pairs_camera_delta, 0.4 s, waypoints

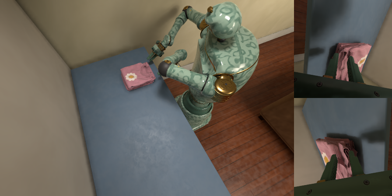R 22 -330 1167, -70 58 41, 58 13 81, 28. L 103 -192 1097, -69 59 43, -59 -11 -80, 22. Base. Camera 971, -2 -46 -89

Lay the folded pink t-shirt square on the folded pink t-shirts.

R: position x=-30 y=+19 z=-10 rotation rx=-2.1 ry=-4.9 rz=+2.0 | base forward=+0 left=+0 turn_left=+0.0
